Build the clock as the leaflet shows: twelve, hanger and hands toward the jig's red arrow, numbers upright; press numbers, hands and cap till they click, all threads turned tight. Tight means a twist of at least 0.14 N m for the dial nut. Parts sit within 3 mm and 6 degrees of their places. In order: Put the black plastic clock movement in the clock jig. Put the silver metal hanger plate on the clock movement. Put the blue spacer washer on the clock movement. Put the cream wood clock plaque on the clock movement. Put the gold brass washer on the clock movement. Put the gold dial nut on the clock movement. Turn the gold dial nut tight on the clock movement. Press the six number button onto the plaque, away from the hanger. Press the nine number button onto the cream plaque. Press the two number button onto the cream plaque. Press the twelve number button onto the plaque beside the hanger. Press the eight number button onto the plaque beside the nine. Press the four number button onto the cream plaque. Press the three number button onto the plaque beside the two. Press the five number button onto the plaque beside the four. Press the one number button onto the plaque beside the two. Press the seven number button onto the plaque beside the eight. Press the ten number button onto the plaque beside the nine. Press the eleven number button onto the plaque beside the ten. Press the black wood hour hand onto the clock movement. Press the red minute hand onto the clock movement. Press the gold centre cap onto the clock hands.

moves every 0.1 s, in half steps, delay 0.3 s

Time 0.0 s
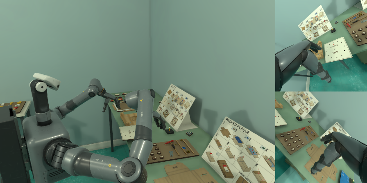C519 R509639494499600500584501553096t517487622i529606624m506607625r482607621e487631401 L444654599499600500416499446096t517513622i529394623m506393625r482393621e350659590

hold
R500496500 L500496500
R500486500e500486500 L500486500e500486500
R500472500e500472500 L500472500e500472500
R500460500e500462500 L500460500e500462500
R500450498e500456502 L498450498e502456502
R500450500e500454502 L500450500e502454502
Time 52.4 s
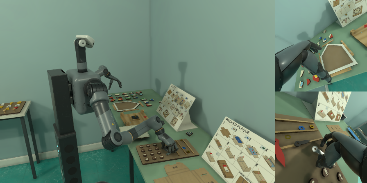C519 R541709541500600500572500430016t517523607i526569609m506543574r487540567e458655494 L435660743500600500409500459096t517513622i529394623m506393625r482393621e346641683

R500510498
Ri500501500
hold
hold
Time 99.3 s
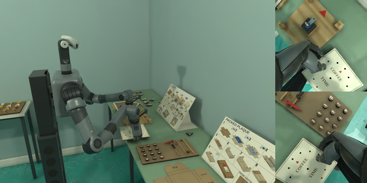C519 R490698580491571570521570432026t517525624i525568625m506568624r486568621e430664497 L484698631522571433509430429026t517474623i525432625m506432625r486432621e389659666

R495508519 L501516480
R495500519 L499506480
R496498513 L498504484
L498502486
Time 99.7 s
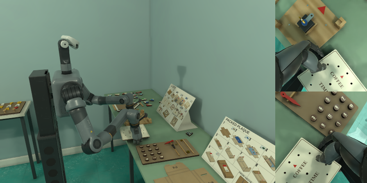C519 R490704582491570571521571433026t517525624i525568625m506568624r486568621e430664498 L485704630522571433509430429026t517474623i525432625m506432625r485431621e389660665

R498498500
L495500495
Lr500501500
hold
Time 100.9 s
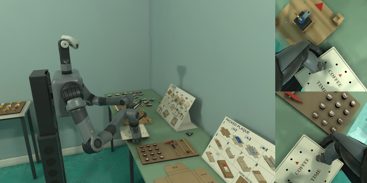C519 R489704585491570571521571433026t517525624i525568625m506568624r486568621e430665499 L486705628522571433508430429026t517474623i525432624m506432625r486432620e390660664

hold
Rt500505500m500496500r501494500 Li500504500m500506500
Rt500504500m500495500r500499499 Lt500496500i500499500m500506500r500504500
Rt500504500 Lt500496500m500506500r500504500
Rt500504500m500495500 Lm500506500r500504500
Rt500504500m500501500 Lt500496500m500500499r500505500
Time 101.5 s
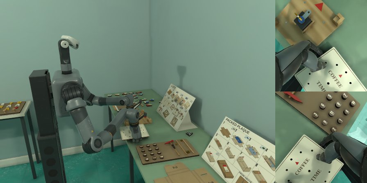C519 R489704585491570571521571433018t517531624i525568625m506563624r486563621e430665499 L486705628522571433508430429016t517469623i525435625m506439625r486435621e390660664

Rt500504500m500501500 Lt500499500i500503500m500502499r501507500
Rt500501500i500499500m500498500r500501500 Lt501495498i500505499m500503498
Rt500504498i500496499m500496499 Lt501494498i500506499m500505498r500504500
Rt501506498i500495499m500495499r500499500 Lr500501499
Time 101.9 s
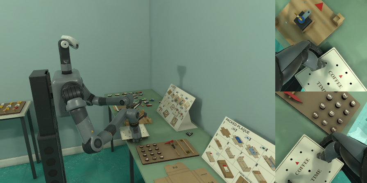C519 R489704585491570571521571433013t517535624i525568625m506562625r486564621e430665499 L486705628522571433508430429013t517466624i525433625m506440625r486439621e389660664

Rr500499500 Lt500494498m500505498r500502499
Ri500496499
Rm500496498 Lr500501499
Lm500504499
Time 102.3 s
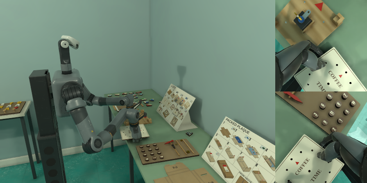C519 R489704585491570571521571433009t517537623i525566624m506560625r486563621e430665499 L486705628522571433508430429009t517465623i525437625m506442625r486441621e389660664

hold
Rt500505498
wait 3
R498496500 L495496495
R496492501 L493492493
R493480505 L492480497
R490462514 L487462508
R495456537 L493456533e499486522
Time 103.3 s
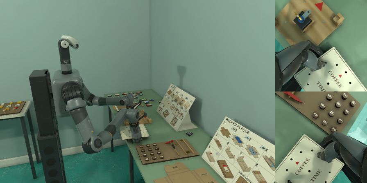C519 R489703585491570571521571433009t517537623i525565624m506560625r486563621e430665499 L486704628522571433508430429009t517464622i525436625m506442625r486440621e389660664

R508464570 L505466564
R518476588 L518474584t501497500r500501500
R523480594e549488574 L523478590t501498500i500502499
R519478592e547482574 L518478588i500503499
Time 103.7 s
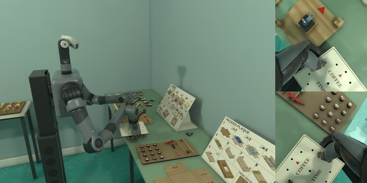C519 R488696590491570571521571433008t517538622i525565624m506560625r486563621e434665506 L485697632523571433509430429008t517464622i525436625m506442625r486440621e389658668

R510474589500498500500e539480575 L508476586500498500500t500497499r500502499
R502474591500494500500t501503500m500495498e536476574 L496472585500494500500t500496499
R497474593500490500500e547464560 L482474587500490500500
R491474594502488500500e556452553 L474476586500488502500m500505498
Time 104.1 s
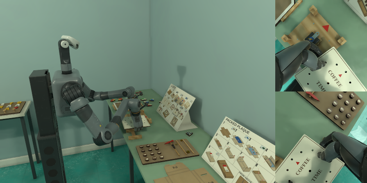C519 R493692610490570570521571432008t517538622i525566624m506560625r486563621e444661522 L489693652523570433510430430009t517464623i525436624m506442625r486440621e390653674

R489474592502486500500e548448556 L469474585500486502500
R478478588500490500500e525460563 L461478580502490500500
R458486578 L452488573
R453498567500502498500 L456500563500502500500
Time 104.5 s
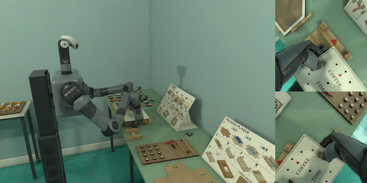C519 R492686630485570570526571435008t517539623i525566624m506560625r486563621e454652535 L485687672528570434515429431008t517463622i525436624m506442625r486440621e384649679

R463512552500504498500 L470514549500504500500
R483522535500504500500 L492522531500504502500
R504524518 L510522515500504502500
R513516506 L515514504
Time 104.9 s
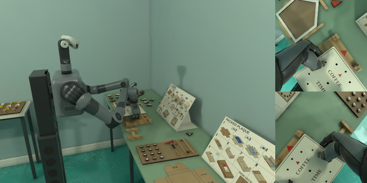C519 R484685646484570569528571435008t517539623i525566624m506560625r486563621e453649546 L476685687530570435516429431008t517463622i525436624m506442625r486440621e377647683

L508508497
R500500500 L501500496502500500500
hold
hold
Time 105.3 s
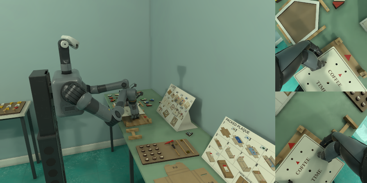C519 R484689649484570569527571435008t517538623i525566624m506560625r486563621e452648549 L477690691528570434516429431008t517463622i525436624m506442625r486440621e379646683

R510502501 L510504497t500498500i500504499m500505497
R519506503 L520506499
R527510508502500498500 L529508502502500500500
R532510510 L533510504
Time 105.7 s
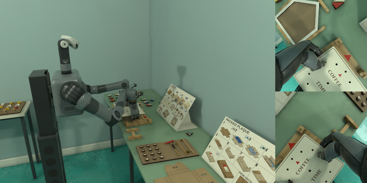C519 R484689649484570569527571435008t517539623i525566624m506560625r486563621e452648549 L477689691528570435515430431008t517463622i525436624m506442625r486440621e379646683

R532510510 L533512504502500498500
R527512508500500498500 L529512504
R517516504 L518516500
R506518501 L508518497
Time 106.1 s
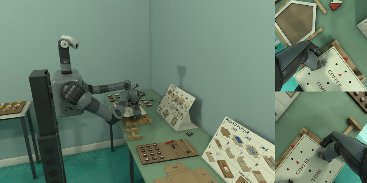C519 R490691651485570570528571435008t517539623i525566624m506560625r486563621e454645552 L483691693529571435515430430008t517463623i525436624m506442625r486440621e385646682

R500516500 L503514494
R498510500 L501510494
hold
R500502498
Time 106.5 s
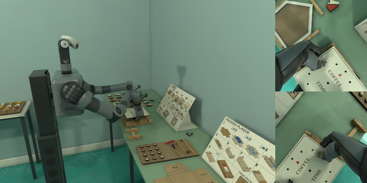C519 R493694652485570570528571435008t517539623i525566624m506560625r486563621e453644554 L486695694529570435515430430008t517463623i525436624m506442625r486440621e388646681

hold
hold
hold
R500504500 L501504494
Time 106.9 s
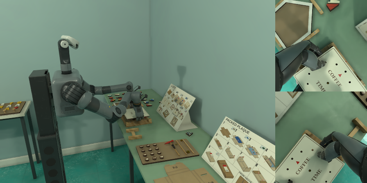C519 R493695652485570570528571435008t517539623i525566624m506560625r486563621e453645553 L486696694529571435515430430008t517463623i525436624m506442625r486440621e388646681

R498508498 L501510494
R498510498 L501512494
R500512498500502498500 L501512494
R500512500 L501512494500500500500
R498512500 L501512494
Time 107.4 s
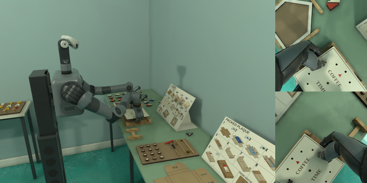C519 R493696652485570570528571435008t517539623i525566624m506560625r486563621e453645553 L486697694529570435515430430008t517463623i525436624m506442625r486440621e388647681

R498512500 L501512496
R498512500 L501512494
R498512500e504496499 L501510494
R498512500e506494499 L501512494
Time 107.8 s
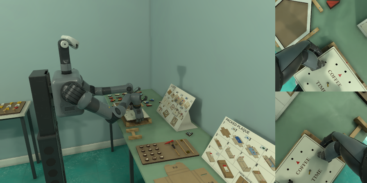C519 R493699652486570570528571435008t517539623i525566624m506560625r486563621e452646554 L486700694530570435515430431008t517463623i525436624m506442625r486440621e388647680

R500510500e504496499 L501512494
R500510500e504498501 L501510494
hold
R500500500 L500498500
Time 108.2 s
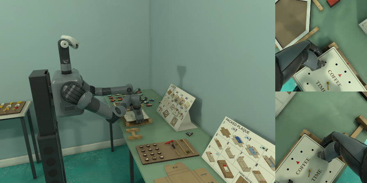C519 R493702652486570570528571435008t517539623i525566624m506560625r486563621e453645553 L486702694530570435515430430008t517463623i525436624m506442625r486440621e388648679

hold
R500500498
hold
hold
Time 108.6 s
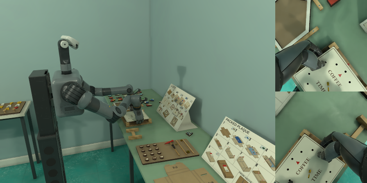C519 R493702652486570570528571435008t517538623i525566624m506560625r486563621e453645553 L486703694530570435515430431008t517463623i525436624m506442625r486440621e388648679

L500500498
Rt500502499 L500500498i500503499m500505498
Rt500501500i500498500m500498499 Lt500499500i500501500m500502499r500501500
Rt500499500i500501500m500501500 Lt500501500i500499500m500499500r500499500
Rr500501500 Li500499500
Rt500498500i500502500m500502500r500502500 Lt500502500i500499500m500498500r500498500
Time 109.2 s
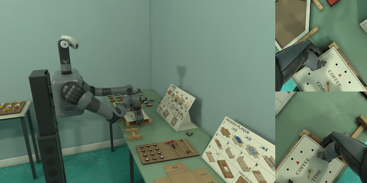C519 R493702652486570570528571435010t517537623i525567625m506562625r486564621e453645553 L486703694529570435515430430011t517464623i525434625m506440626r486439621e388648679

Rt500497500i500502500m500502500r500503500 Lt500503500i500498500m500498500r500498500
Rt500496500i500504500m500504500r500505500 Lt500505500i500496500m500496499r500496500
Rt500488501i501507500m500508500r499506500 Lt500511500i501492500m500490499r499492500
Ri500505500m500506499r500504500 Li501494500m500492499
Ri500501500r500501500 Lt500506501i500498500
Ri500498500m500503500 Li500502500m500496501
Ri500496500 Li500504500m500496501
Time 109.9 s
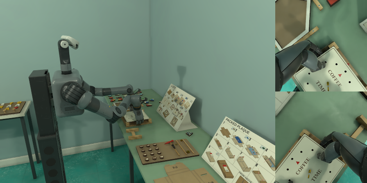C519 R493702652486570570528571435024t517530623i526573625m506567625r485570621e453645553 L486703694529570435515430430024t517472623i526428625m506434624r486433621e388648679

Ri500496500
Rm500503501 Lm500496501
Lm500495501
R500502498m500504501 L498502502
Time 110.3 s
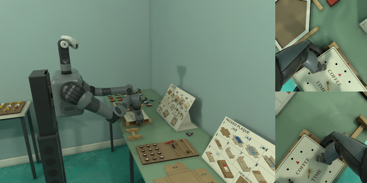C519 R493702652487570570528571435029t517524624i526571625m506568624r485570621e453645553 L486702694529571435515430430029t517476624i526430625m506433624r485430621e388648679

R501502496 L499504506m500495501
R504504487 L496504515
R509502477 L493504523m500494502
R509492477m500504501 L491494523
R508476483m500502500 L495476519
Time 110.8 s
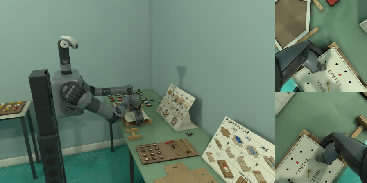C519 R493702651487570570528571435028t517524624i526569625m506569624r485570621e454645552 L486702695529571435515430430028t517476624i526431625m506432624r485430621e388648680

R503456492m500499500 L497456510m500501500
R501438496m500498500 L498438502m500503499
R500442500m500498500 L498440500
R498462500 L498458500m500502499
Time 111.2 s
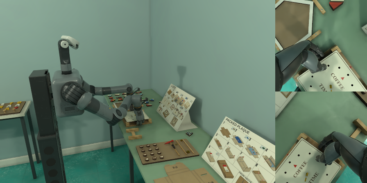C519 R495699647486570570528571435030t517524624i526569625m506572625r485570621e455646548 L484699699529571435515430430031t517476624i526431625m506427626r485430621e388646681

R500476500 L500474500
R502484500 L502482500
R500490500 L500488500
hold
